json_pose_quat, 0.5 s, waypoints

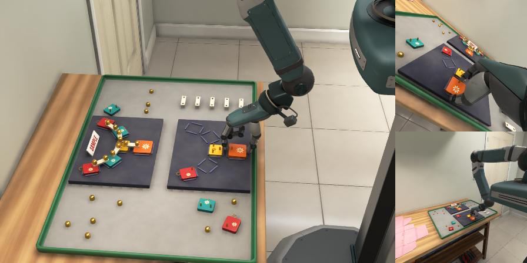R 390 62 38, 9 12 -99, 100 -3 9, 27, tips 15 18 124, 14 75 126, 6 45 63. Base. Camera 392 1045 945, 8 -75 -66, -100 -10 -1
{"arm": {"position": [0.390, 0.062, 0.038], "rotation": [0.013, -0.713, -0.697, -0.076], "gripper": 0.027, "thumb": [0.015, 0.018, 0.124], "index": [0.014, 0.075, 0.126], "middle": [0.006, 0.045, 0.063]}, "base": [0.000, 0.000, 0.000]}

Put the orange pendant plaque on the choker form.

{"arm": {"position": [0.390, 0.062, 0.037], "gripper": 0.030, "thumb": [0.015, 0.014, 0.124], "index": [0.015, 0.078, 0.126]}}
